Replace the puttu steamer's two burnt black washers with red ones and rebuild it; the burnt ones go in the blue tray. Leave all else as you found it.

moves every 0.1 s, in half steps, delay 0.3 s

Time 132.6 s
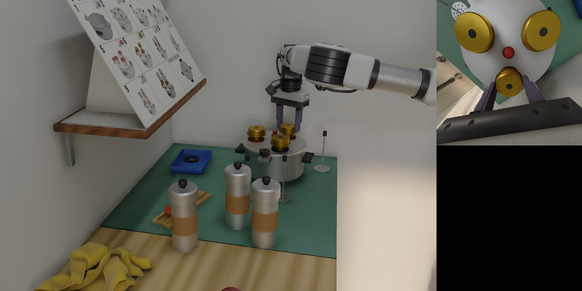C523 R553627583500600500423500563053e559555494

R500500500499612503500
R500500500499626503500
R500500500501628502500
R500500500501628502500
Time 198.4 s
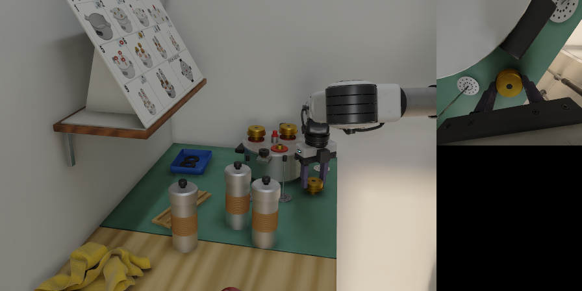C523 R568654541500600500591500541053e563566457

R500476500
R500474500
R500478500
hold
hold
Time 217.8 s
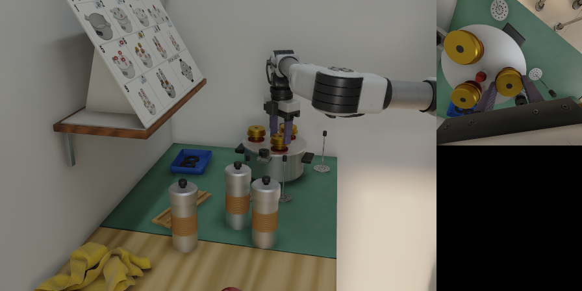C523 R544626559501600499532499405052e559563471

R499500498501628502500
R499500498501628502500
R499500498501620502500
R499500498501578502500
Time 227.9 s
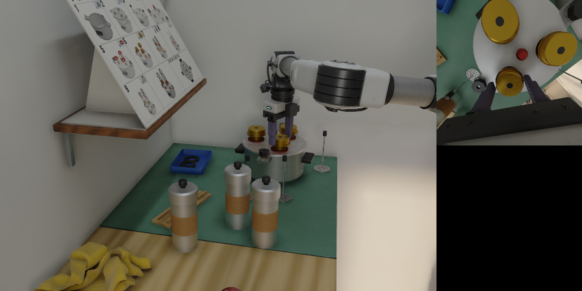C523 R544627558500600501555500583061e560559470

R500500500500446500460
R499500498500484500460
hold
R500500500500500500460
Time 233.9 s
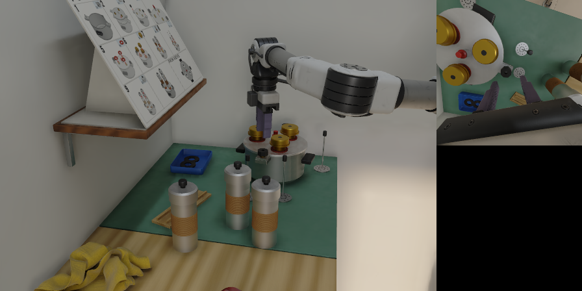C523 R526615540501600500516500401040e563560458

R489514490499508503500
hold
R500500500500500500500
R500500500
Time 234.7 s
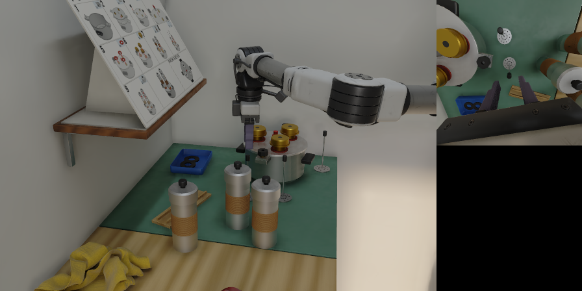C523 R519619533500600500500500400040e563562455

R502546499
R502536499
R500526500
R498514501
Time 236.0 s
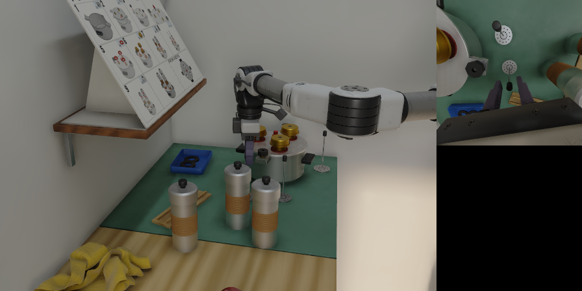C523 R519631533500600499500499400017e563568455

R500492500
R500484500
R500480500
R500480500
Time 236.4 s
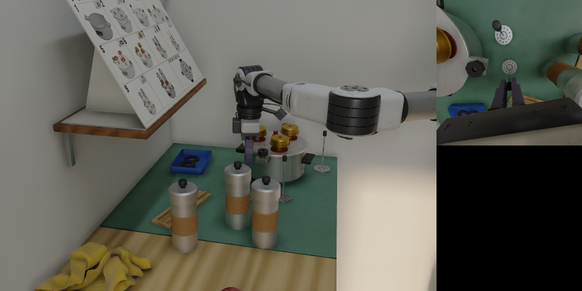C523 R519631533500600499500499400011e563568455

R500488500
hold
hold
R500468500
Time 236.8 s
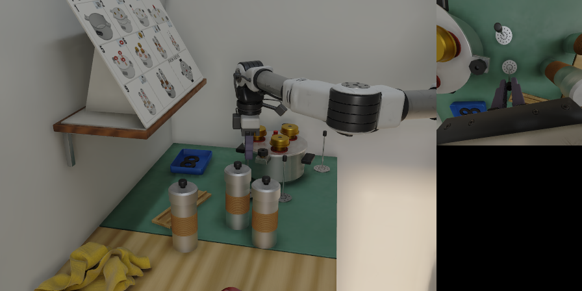C523 R519627533500600499500499400011e563566455

R500432500
R500396500
R504378503
R505370515
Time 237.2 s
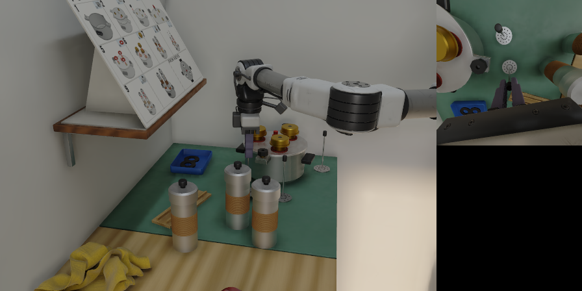C523 R519621533500600500500500400011e563563455

R508376536
R515398568
R519424597
R525458619
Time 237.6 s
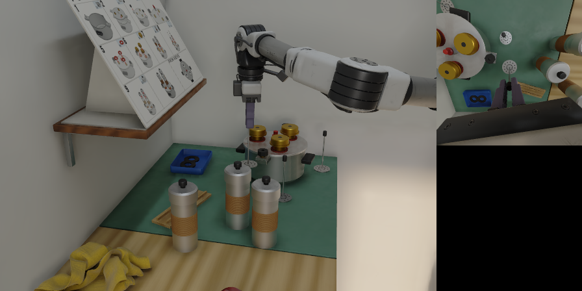C523 R520599534500600500500500400011e564551459

R525482628
R526498629
R525504623
R521514596
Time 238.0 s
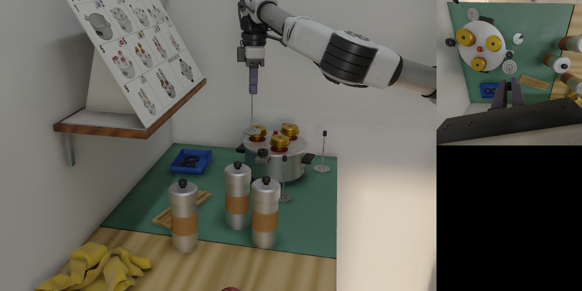C523 R524586555501600499500499400011e562545479

R513524565
R503520530
R501510511
hold
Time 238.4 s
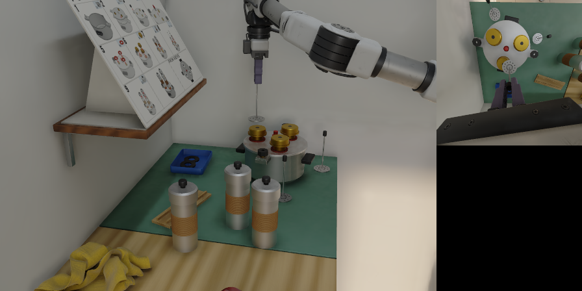C523 R528587577500600499500499400011e562546497

hold
hold
R501514497
R504528498
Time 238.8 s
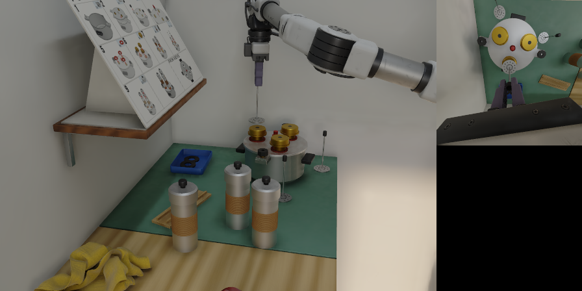C523 R529589579500600499501499400011e562546498

R504530498
R502520499
R502510499
R500504500
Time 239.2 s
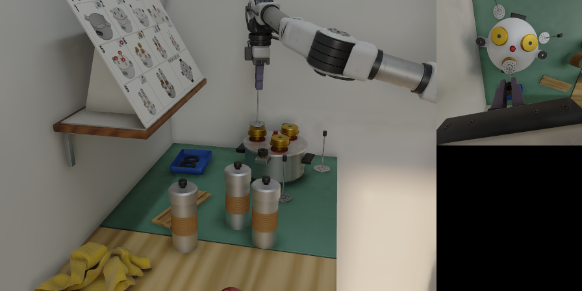C523 R529594579500600499500499400011e561548497

hold
hold
hold
R500500500500500500526
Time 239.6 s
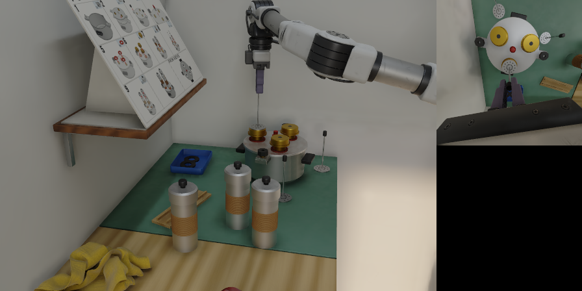C523 R529595579500600499500499400011e561549496

hold
hold
hold
hold
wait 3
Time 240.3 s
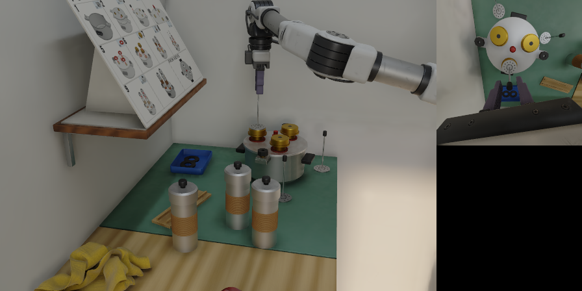C523 R529595579500600499500499400037e561549496

R499484498
R498454496
R489436472503502505500
R475442432502504514500
R458464394503504521540
R452482375505506524540
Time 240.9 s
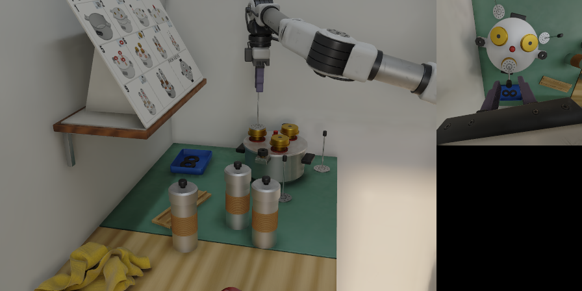C523 R529589579500600499500499400037e562545495

R448496367506506526540
R448498367504506527539
R448498367501506526500
R448498367501506526500
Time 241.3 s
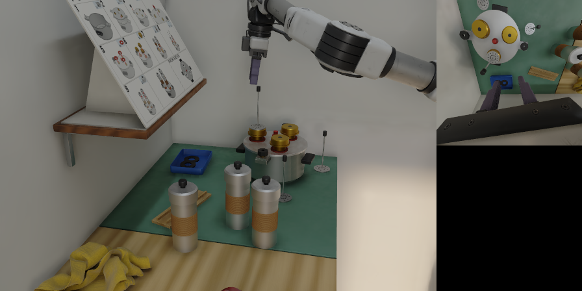C523 R521583557485599503496502400052e564542470

R446500368504506527500
R446498368504506527500e551526389
R448498367501506526500e555534396
R448496367501506526500e559534405
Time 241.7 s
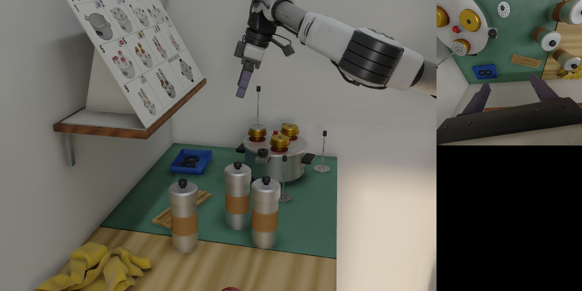C523 R510582530467594506492503400084e572544445

R448498367502506528500
R448502367502504528500
R452522375501504526500
R455550386500504524500
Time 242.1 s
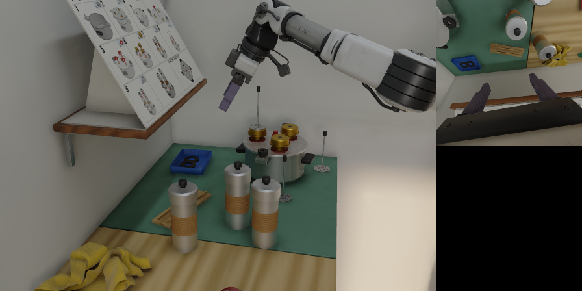C523 R500582503451586510486503401084e584550425

R464584411501504521500
R478614444501502515500
R489632472501500511500
R496636491499500507500e514586491
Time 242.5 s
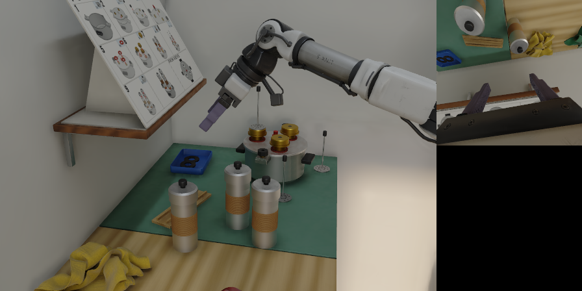C523 R491588479437576513482502402084e596563413

R499622498500500504500e510578498
R500596500e507560501
R499560498501500502500e505538502
R500528500
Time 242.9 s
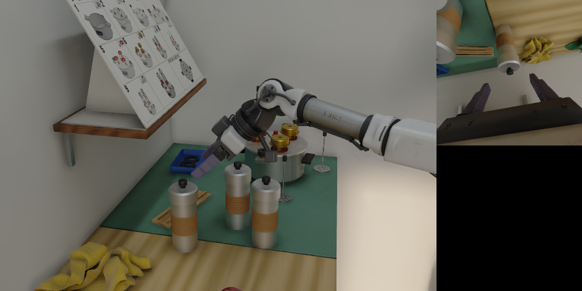C523 R489615474431572513481500402084e599579410

hold
hold
hold
R487516502
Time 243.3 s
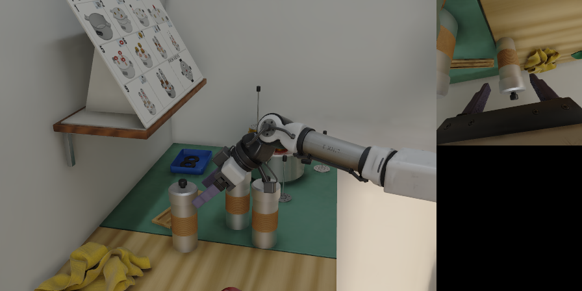C523 R488625474431571514481501402084e600584410

R473534504
R463548506
R463548506
R469542506
R476532505
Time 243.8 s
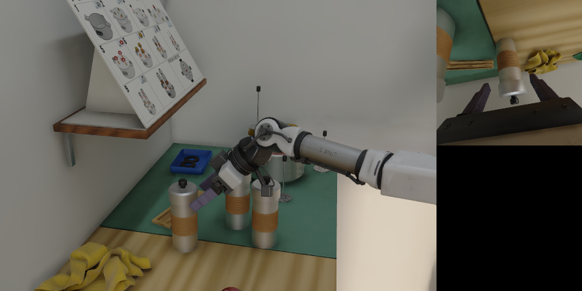C523 R485630474431571514481501402084e597587413

R481524502
R486520502
R492512502
R496504502
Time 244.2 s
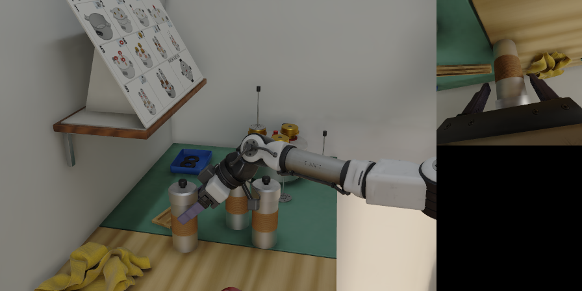C523 R479638475431571514481501402084e593590416

hold
R500498500500500500460
R500500500500500500460
R500500500500500500460
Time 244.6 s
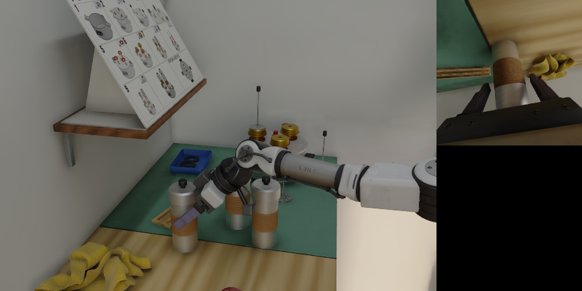C523 R478640476431571514481501402084e592591417

hold
R500500500500500500460
R500500500500500500460
R500498500500500500490
R500488500500500500490
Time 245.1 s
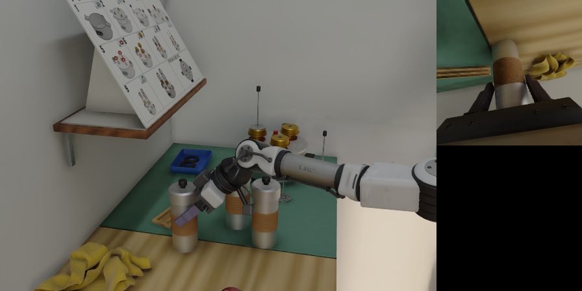C523 R478640476431571514481501402059e592591417

R500474500500500500490
R500464500
R502466499
R502478499
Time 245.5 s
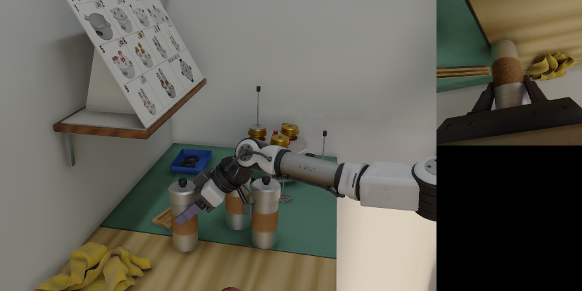C523 R477638476431571514481500402059e592589417

hold
hold
hold
hold
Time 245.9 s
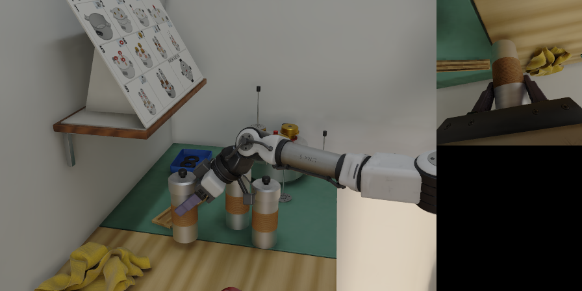C523 R478633476431571514481500402059e592587416

hold
R505470511496504502500e499488498
R513438523492508502500e495468498
R521412534490510502500
R522406538490510502500
R523404544492508502500
R527406552496506500500
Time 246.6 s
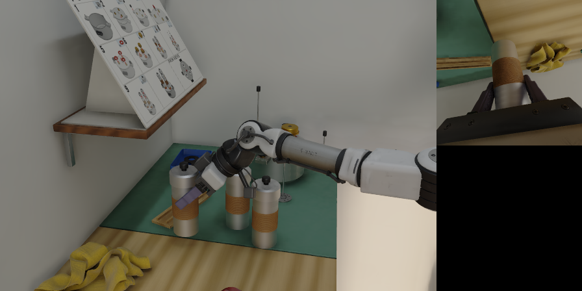C523 R479625478431571513478497403059e591581416

R530410559500502500500
R532416562e482460518
R534422566504496500500e479466521
R536426571508494498500e475464527
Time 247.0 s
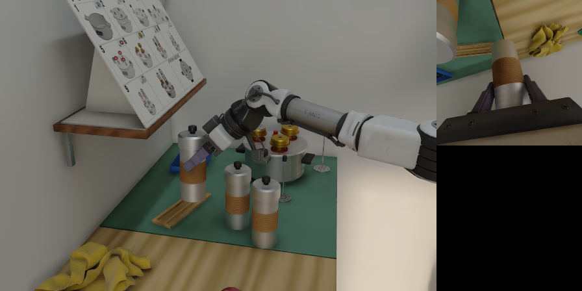C523 R484606488431571514473492404059e589569417

R540430574510492498500
R541436578510492498500
R545440581510490498500
R546444582510490498500
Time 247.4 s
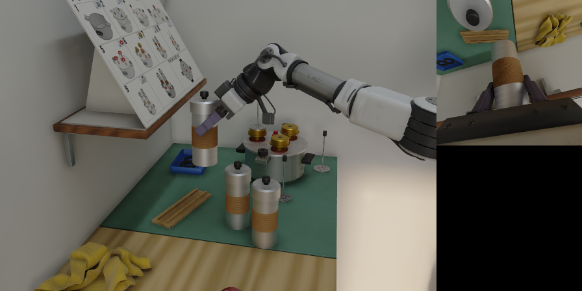C523 R492589503431571514477497403059e584561423

R547448584510490498500
R547450584510492498500
R547452586508494498500e469468557
R547454586506494499500
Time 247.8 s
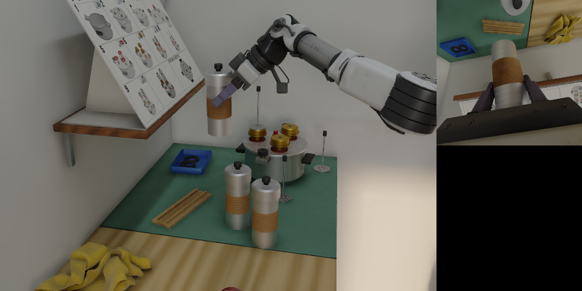C523 R500579518431571514483503401059e578553431

R546456589506496499500
R546458589504498500500
R547466590
R546474593498502501500e477468582
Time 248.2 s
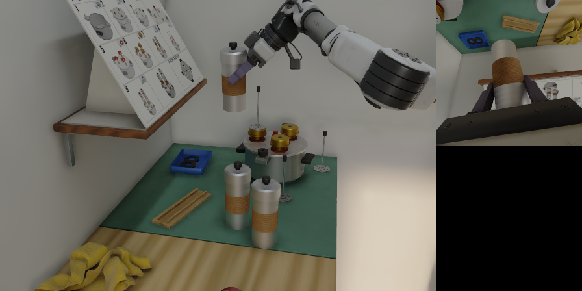C523 R509569535431571514488509401059e572546444

R543484599496506502500e478474588
R541494600495508503500e478484593
R538504599492510502500e473510597
R536514598490512502500e476518598
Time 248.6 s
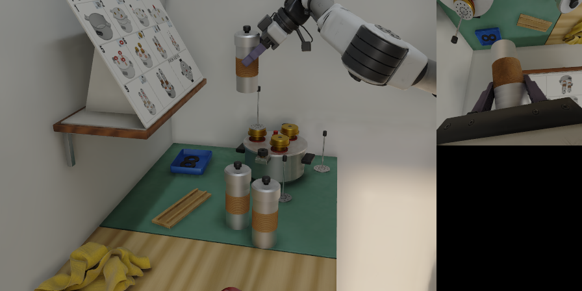C523 R518563554431571515488509401059e568539460

R527536580492510502500e482520579
R520558557495508503500e488520550
R511582528496504502500e488532521
R502596510e486542504
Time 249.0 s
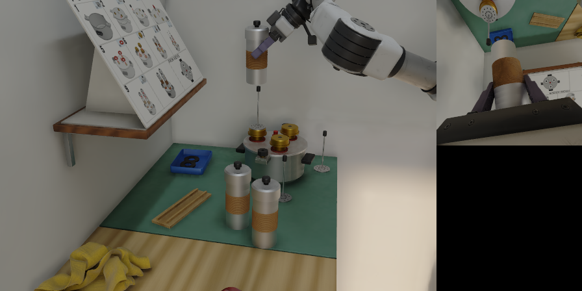C523 R525565574431571515481503402059e563541479

R498602501e486548498
R500600500
R502588499
R502568499
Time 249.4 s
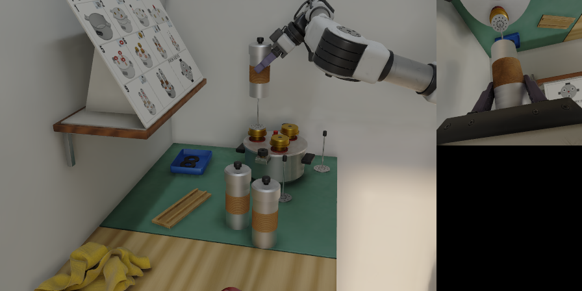C523 R527582580431571515479500402059e560549481

R501538497
hold
hold
hold
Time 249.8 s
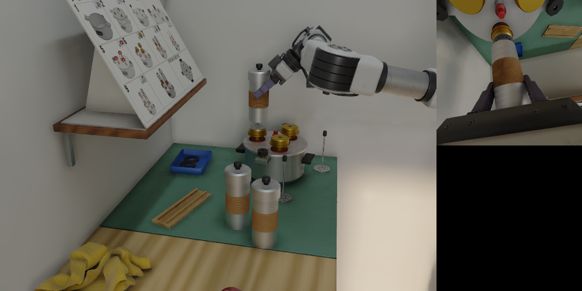C523 R527599580431571515479500402059e559555481

hold
R498500501
R498504501
R498510501
R498512501
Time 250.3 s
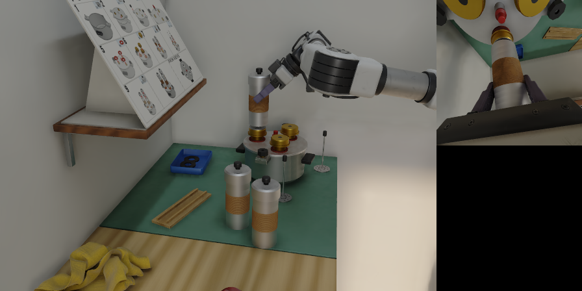C523 R527599580431571515479500402059e559555481

R498510501
R500508500
R500510500
R500510500
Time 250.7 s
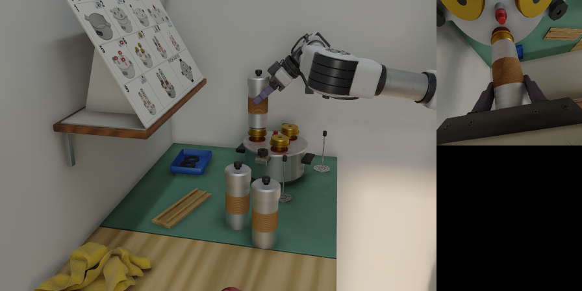C523 R527602580431571515478500402059e559556481

R500510500
R500510500
R500512500
R500510500
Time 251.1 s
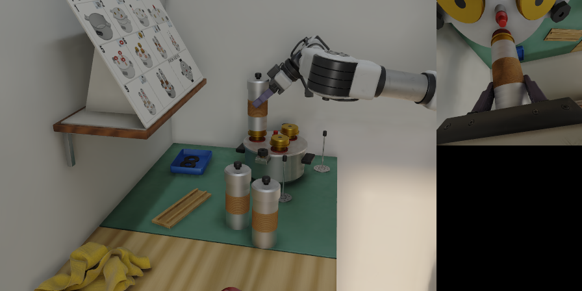C523 R527603580431571515479500402059e559557481

R500510500
R500510500
R500508500
hold
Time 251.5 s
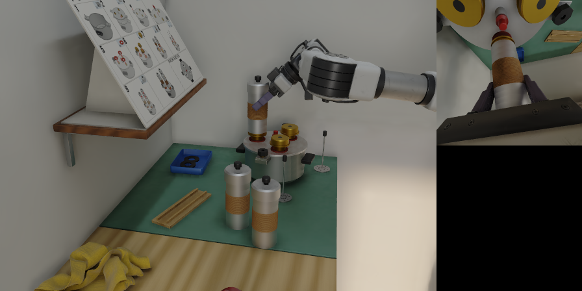C523 R527606580431571515479500402059e558558482

hold
R500504500501500497522
hold
hold
